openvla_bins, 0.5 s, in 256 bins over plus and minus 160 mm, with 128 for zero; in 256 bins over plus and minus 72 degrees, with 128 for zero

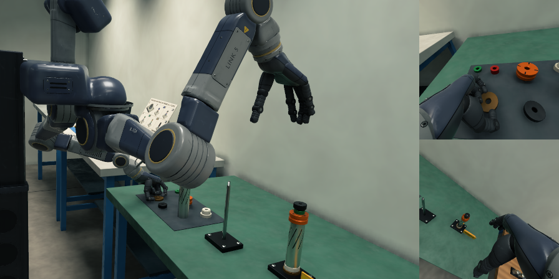R 142 -47 775, -8 98 19, 85 -3 53, 96, tips 15 -12 123, 21 106 124, 4 106 125, -13 107 122, -28 104 102. L -215 255 1530, 30 95 -12, -61 10 -78, 26, tips 18 -19 107, 17 -75 107, 6 -44 68, -10 -40 60, -21 -40 54. Base. Camera 549, 8 -98 -19

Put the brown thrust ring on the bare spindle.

128 128 128 128 128 128 255 128 128 128 128 128 128 128 128 128 128 128 128 128 128 128 130 118 125 128 128 128 28 128 128 128 128 128 128 128 127 125 128 127 126 128 127 127 128 128 128
